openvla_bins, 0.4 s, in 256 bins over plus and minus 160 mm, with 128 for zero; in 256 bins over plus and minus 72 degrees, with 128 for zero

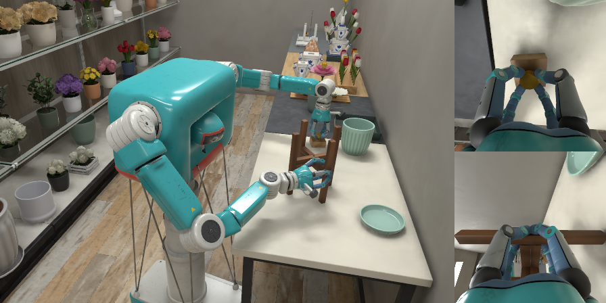R 329 72 1208, 94 -15 31, -26 30 92, 25, tips 0 -7 121, 7 0 123, 0 32 122, -31 0 122. L 404 -75 1627, -1 87 49, 65 38 -66, 25, tips 0 18 123, 21 0 123, 0 -20 123, -18 0 123. Base. Camera 763, 1 -88 -48

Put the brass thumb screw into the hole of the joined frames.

128 128 128 128 128 128 20 128 128 129 129 128 128 128 128 128 128 128 128 127 112 115 128 126 126 21 128 127 127 126 128 127 128 130 127 130 128 127 128 128 128
